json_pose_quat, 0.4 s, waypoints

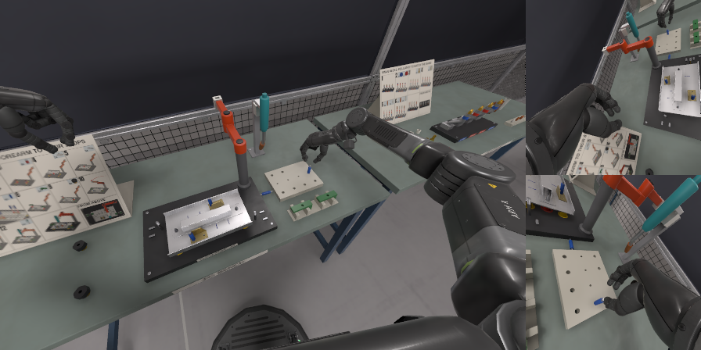R 597 -287 106, 4 8 -100, 50 86 9, 22, tips 15 28 125, 24 65 125, 6 65 125, -10 41 66, -21 40 59. L 452 358 371, 0 0 -100, -82 57 0, 12, tips 15 -33 125, 24 -60 126, 6 -61 125, -10 -40 66, -22 -39 60. Base. Head -9 47. Camera 72 -12 617, 67 -11 -73, -15 -99 0
{"right": {"position": [0.597, -0.287, 0.106], "rotation": [0.010, 0.260, 0.965, 0.044], "gripper": 0.022, "thumb": [0.015, 0.028, 0.125], "index": [0.024, 0.065, 0.125], "middle": [0.006, 0.065, 0.125], "ring": [-0.010, 0.041, 0.066], "little": [-0.021, 0.040, 0.059]}, "left": {"position": [0.452, 0.358, 0.371], "rotation": [0.002, -0.462, 0.887, 0.000], "gripper": 0.012, "thumb": [0.015, -0.033, 0.125], "index": [0.024, -0.060, 0.126], "middle": [0.006, -0.061, 0.125], "ring": [-0.010, -0.040, 0.066], "little": [-0.022, -0.039, 0.060]}, "base": [0.000, 0.000, 0.000], "head": [-0.155, 0.819]}

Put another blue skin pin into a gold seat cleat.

{"right": {"position": [0.603, -0.297, 0.092], "rotation": [0.013, 0.259, 0.965, 0.044], "thumb": [0.015, 0.028, 0.124], "middle": [0.006, 0.064, 0.125]}, "left": {"position": [0.452, 0.359, 0.371], "rotation": [0.001, -0.462, 0.887, 0.000], "little": [-0.021, -0.039, 0.059]}}
